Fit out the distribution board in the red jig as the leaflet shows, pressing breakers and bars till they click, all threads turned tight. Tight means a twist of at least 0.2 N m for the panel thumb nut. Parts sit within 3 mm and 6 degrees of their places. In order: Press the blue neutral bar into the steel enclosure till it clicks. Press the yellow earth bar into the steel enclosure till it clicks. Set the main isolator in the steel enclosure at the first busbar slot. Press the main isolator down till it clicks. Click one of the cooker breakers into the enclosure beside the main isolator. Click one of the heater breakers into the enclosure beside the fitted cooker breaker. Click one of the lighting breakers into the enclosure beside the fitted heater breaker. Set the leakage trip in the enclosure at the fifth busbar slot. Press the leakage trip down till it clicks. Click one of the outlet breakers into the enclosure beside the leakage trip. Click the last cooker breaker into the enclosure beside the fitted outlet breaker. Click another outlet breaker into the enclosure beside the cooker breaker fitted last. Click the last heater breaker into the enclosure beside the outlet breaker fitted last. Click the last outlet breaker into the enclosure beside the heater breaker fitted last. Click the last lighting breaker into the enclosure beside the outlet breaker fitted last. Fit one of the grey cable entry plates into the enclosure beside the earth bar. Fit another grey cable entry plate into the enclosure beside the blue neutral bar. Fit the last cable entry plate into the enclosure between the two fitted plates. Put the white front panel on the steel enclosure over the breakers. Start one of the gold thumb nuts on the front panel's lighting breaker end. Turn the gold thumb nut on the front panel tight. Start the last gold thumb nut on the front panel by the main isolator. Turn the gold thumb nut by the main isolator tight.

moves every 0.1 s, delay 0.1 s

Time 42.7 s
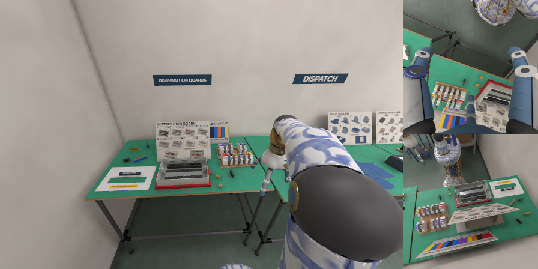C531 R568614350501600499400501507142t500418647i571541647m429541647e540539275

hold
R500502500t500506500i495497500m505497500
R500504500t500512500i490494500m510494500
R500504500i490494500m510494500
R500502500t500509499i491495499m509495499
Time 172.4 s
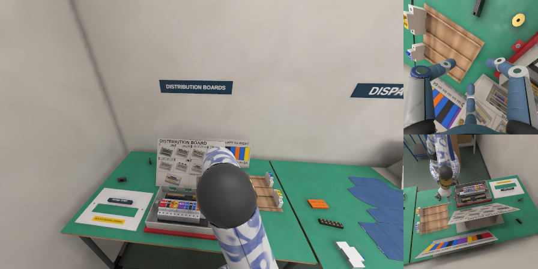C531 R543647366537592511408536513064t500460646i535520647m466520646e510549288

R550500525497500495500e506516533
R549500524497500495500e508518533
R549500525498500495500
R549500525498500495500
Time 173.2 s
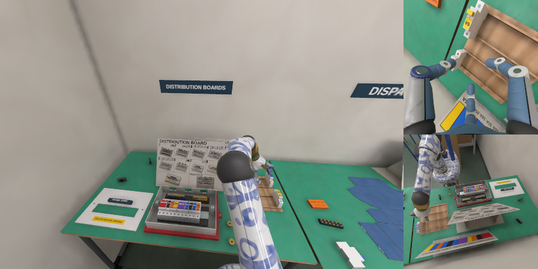C531 R586647387549587501413549509064t500460646i535520647m466520646e523566316

R545500524498500495500
R535503519498500496500e522527520
R524505512499499497500e513520513
R511503506
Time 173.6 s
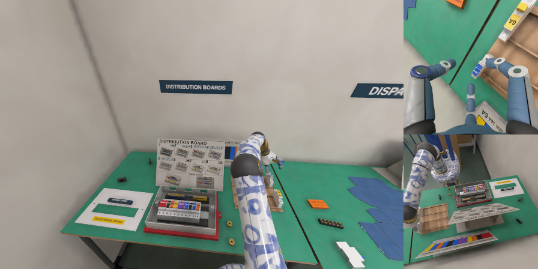C531 R605648396554584497416554507064t500460646i535520647m466520646e534578327

hold
hold
hold
R499508500
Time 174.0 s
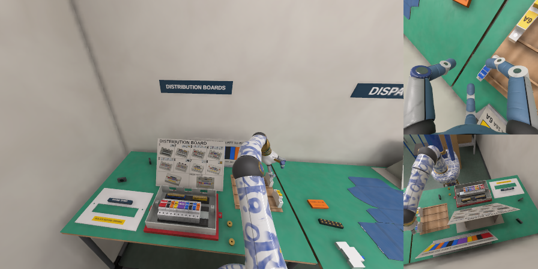C531 R608649398556583497417556506064t500460646i535520647m466520646e536580329

R498517499499500501500
R498521500
R500519500t500503500i498499500m502499500
R500513500t500508500i493496500m507496500
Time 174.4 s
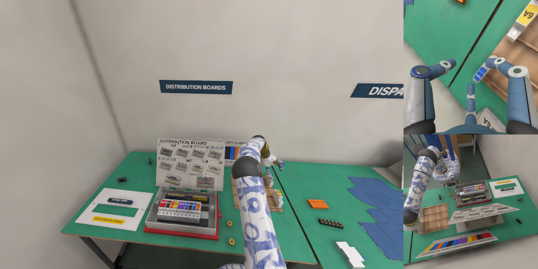C531 R607655398555584497417555506064t500460646i535520647m466520646e536582330

R500507500t500501500i498499500m502499500
R500503500t500504499i493496499m506496499
Rt500503500i497498500m502498500
Ri496498500m504498500
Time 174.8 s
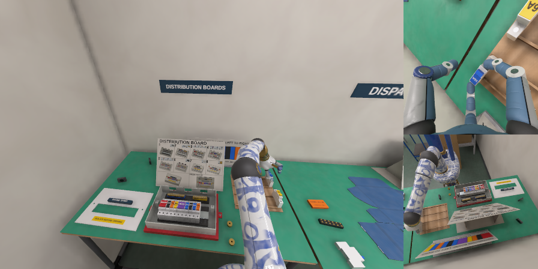C531 R607659398555584497417555506055t500464646i531518647m470518646e536584331

Rt500504500i501501500m499501500
Rt500500501i498499500m502500500
Rt500503499i493497498m506497498
Rt500506498i489494497m511494497
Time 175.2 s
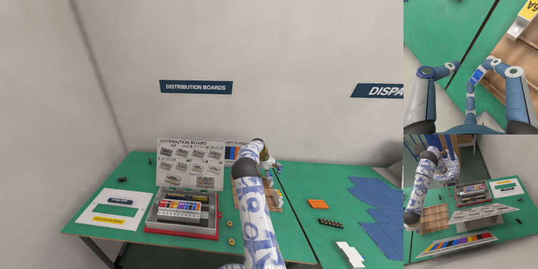C531 R607659398555584497417555506050t500469646i530517647m470517647e536584331

R499498499t500507497i488494496m512494496
R497488498
R491478495
R475481487
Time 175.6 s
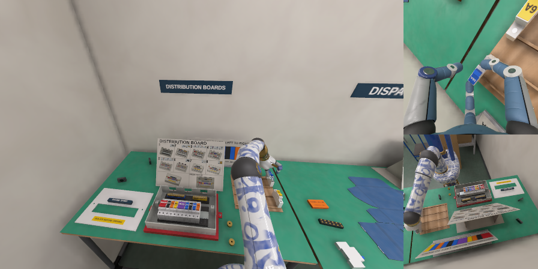C531 R607657397555584497417555506042t500475644i528513646m472513646e535582330

R459489479
R451492476e463477478
R450493475499501501500e464480476
R451494475
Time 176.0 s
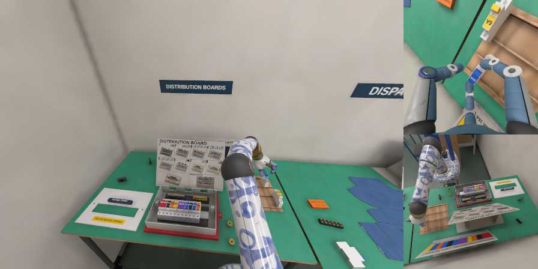C531 R592650390555583498417555506042t500475644i528513646m472513646e523572322

R451494475
R451494475
R451494475499501500500
R451494475e476488472
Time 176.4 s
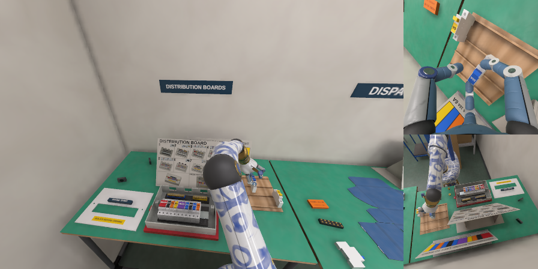C531 R571648379555584497417555506042t500475644i528513646m472513646e511564310

R451493475e477490472
R450493474e481490472
R451493475e484491472
R451494475499501500500e486493474
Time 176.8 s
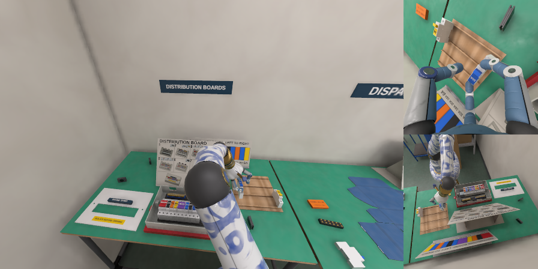C531 R550645368555584497417555507042t500475644i528513646m472513646e501559297

R450494475e488494475
R451493475499501501500e489495476
R452493475
R451493476499501500500
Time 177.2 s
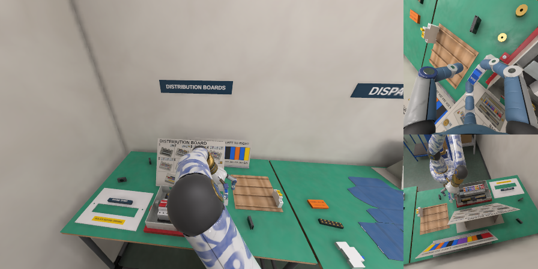C531 R528642357555584497417555507042t500475644i528513646m472513646e496555285

R452496476
R458508479
R467521484
R482527492e484513500
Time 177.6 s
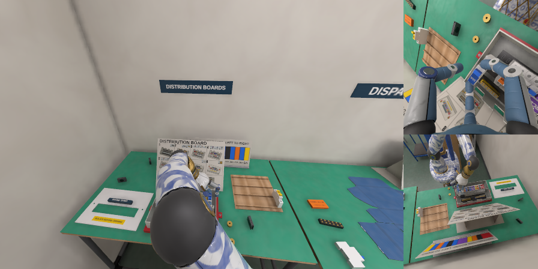C531 R509642347555584496417555508042t500475644i528513646m472513646e492555277

R494525497e487512503
R500515500
hold
hold
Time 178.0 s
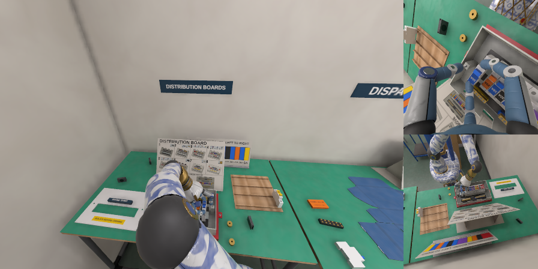C531 R504652345555583495417555508042t500475644i528513646m472513646e486560278

hold
hold
hold
hold
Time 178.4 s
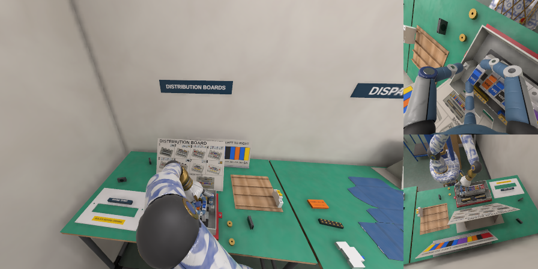C531 R504652345555584496417555508042t500475644i528513646m472513646e486560278

R495502499500501501500
R491506499501501502500
R493509499
R498509499500500501500
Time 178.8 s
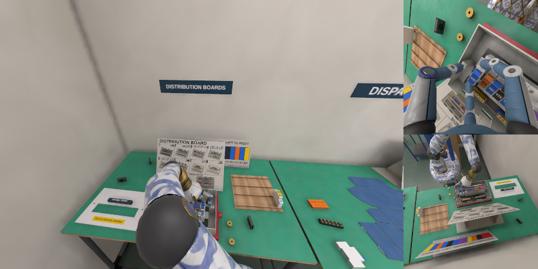C531 R502653344553584496416554509042t500475644i528513646m472513646e486560278

R500505500
hold
R500500500
hold
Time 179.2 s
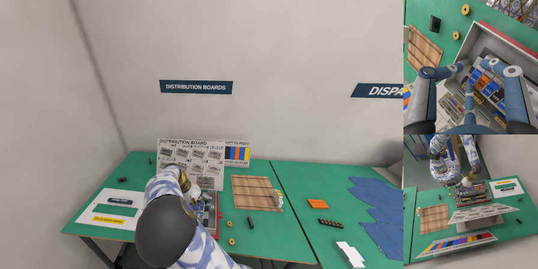C531 R502656344553585495416553509042t500475644i528513646m472513646e485561279

R501500500500500501500
R502504499501500505500
R503508499504500510500
R503509498509499513500
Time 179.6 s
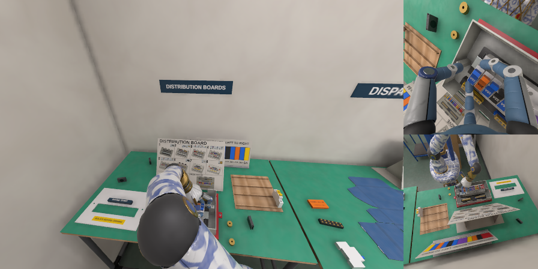C531 R502657344548587497413548509041t500475644i527511645m471511645e486560279

R504509497514498513500
R504510497516498512500m511500498
R503512497515498511500i491503500
R504511499510499507500
